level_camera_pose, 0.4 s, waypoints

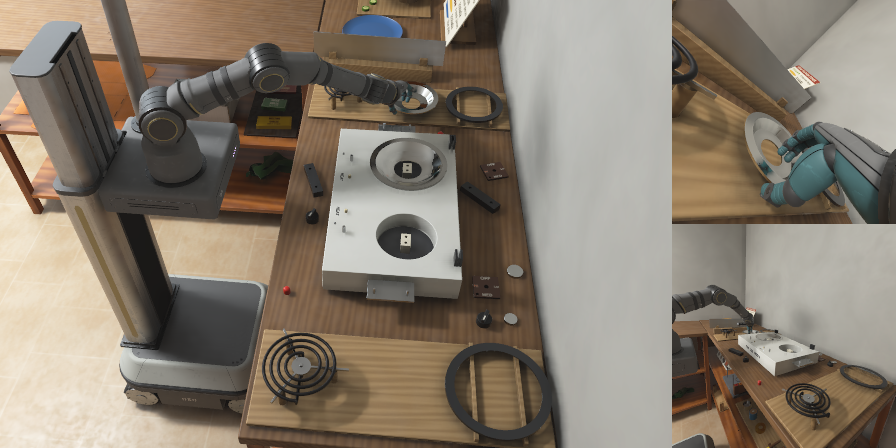R 178 1093 1443, 18 96 23, 59 -29 75, 40, tips 12 13 104, 18 65 105, 4 66 105. Base. Camera 1140, 0 74 67, 100 0 0
R545773611518596523559471575040t500500500i500500500m500500500 B500500500

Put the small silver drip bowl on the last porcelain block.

R545777611518596523559470575040t501499500
